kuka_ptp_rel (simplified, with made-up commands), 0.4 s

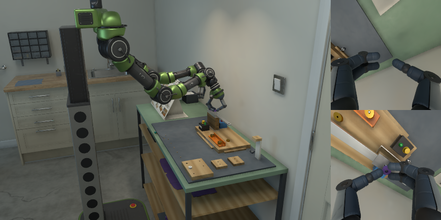R joints -18 37 69 -33 -87 -120, 693 -74 159, -3 4 -100, -70 71 5, 8, tips 0 -14 129, 12 12 131, -12 11 131. L joints -2 40 61 -28 -79 -125, 735 245 146, -3 -7 -100, 61 79 -7, 24, tips 0 22 130, 12 -20 131, -12 -20 130. Torso joints 705. Base. Camera -47 -1613 778, 24 91 -34, 96 -27 -3

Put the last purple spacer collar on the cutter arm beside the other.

R: PTP_REL {A1 0.06, A2 -0.03, A3 -0.80, A4 -0.01, A5 0.73, A6 0.40}
R: GRIP(4.7)
L: GRIP(24.7)
